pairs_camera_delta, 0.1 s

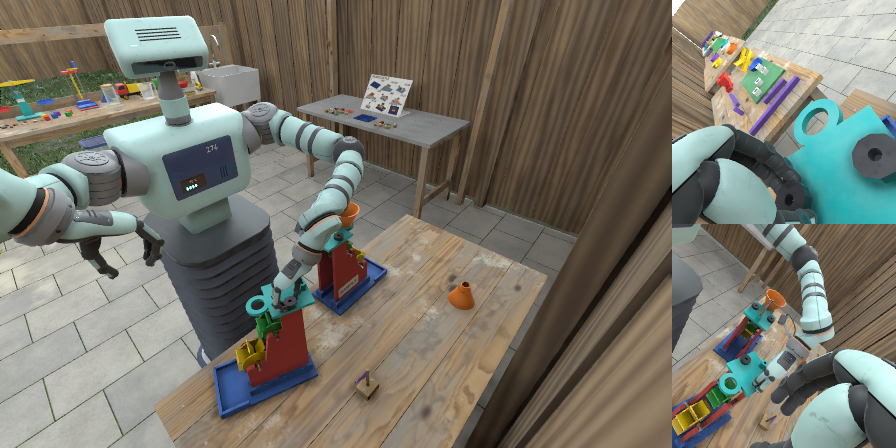R -296 58 454, -6 78 62, 75 -38 54, 34, tips 13 16 104, 20 63 105, 6 62 105. L -106 176 721, 3 81 59, 72 -42 54, 21, tips 14 -22 104, 20 -55 105, 5 -57 105. Base. Camera 867, -3 -81 -59

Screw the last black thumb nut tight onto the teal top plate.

R: position x=+0 y=+1 z=+0 grip=+1 thumb thumb_x=+0 thumb_y=+0 thumb_z=+0 index index_x=+0 index_y=+0 index_z=+0 middle middle_x=+0 middle_y=+0 middle_z=+0 | L: position x=+0 y=+0 z=-2 rotation rx=+0.5 ry=+19.1 rz=+14.5 grip=-15 thumb thumb_x=-2 thumb_y=-9 thumb_z=-2 index index_x=+0 index_y=+5 index_z=-1 middle middle_x=+0 middle_y=+5 middle_z=-1 | base forward=+0 left=+0 turn_left=+0.0
